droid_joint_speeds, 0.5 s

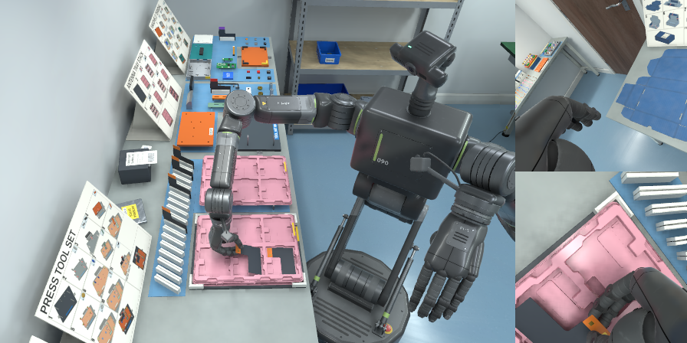R joints 102 53 -122 84 102 -69 70, 462 -329 56, -48 44 -76, 53 -54 -65, 9, tips 14 35 124, 23 58 126, 6 59 125, -10 42 58, -22 41 53. L joints 110 18 -53 57 56 -103 28, 607 166 487, 0 0 -100, -100 0 0, 96, tips 15 12 123, 21 -106 124, 4 -106 125, -13 -107 122, -28 -104 102. Torso joints 291. Base. Camera 1109 106 1095, -64 -37 -67, -53 85 4

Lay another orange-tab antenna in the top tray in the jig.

[0.18, 0.17, 0.03, 0.16, -0.37, 0.03, -0.19, 0.88, 0.002, -0.001, 0.000, 0.000, 0.000, 0.000, 0.000, 0.002, 0.000, 0.000, -0.002, 0.009, 0.001, -0.002, 0.009, 0.00, 0.00, 0.00, 0.00, 0.00, 0.00, 0.00, 0.00, 0.000, 0.000, 0.000, 0.000, 0.000, 0.000, 0.000, 0.000, 0.000, 0.000, 0.000, 0.000, 0.000, 0.000, 0.000, 0.000, 0.000, 0.000, 0.000]
